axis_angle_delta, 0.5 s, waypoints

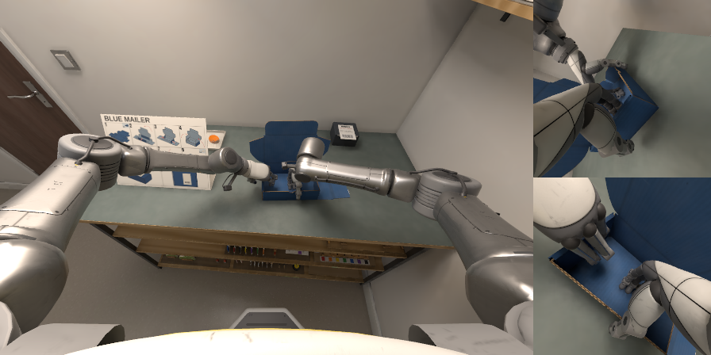R 603 -116 35, -43 -1 -90, 89 13 -43, 66, tips 12 10 134, 25 93 135, 6 93 135, -11 93 131. L 646 18 43, 35 -8 -93, 4 100 -7, 51, tips 13 -18 134, 25 -85 136, 7 -84 136, -11 -43 71. Base. Head 0 50. Camera 130 0 702, 64 0 -77, 0 -100 0

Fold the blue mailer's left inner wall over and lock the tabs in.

right position: -0.5 -0.1 2.7; rotation: 0.45 -0.20 0.87 2.3; gripper: 7.7; thumb: 0.0 -0.1 0.0; index: 0.1 1.0 -0.1; middle: 0.1 0.6 0.1; ring: 0.0 0.0 0.0
left position: 0.2 0.0 -0.2; gripper: 5.1; thumb: 0.0 0.0 0.0; index: 0.0 0.0 0.0; middle: 0.0 0.0 0.0; ring: 0.0 0.0 0.0
base: 0.0 0.0 0.0
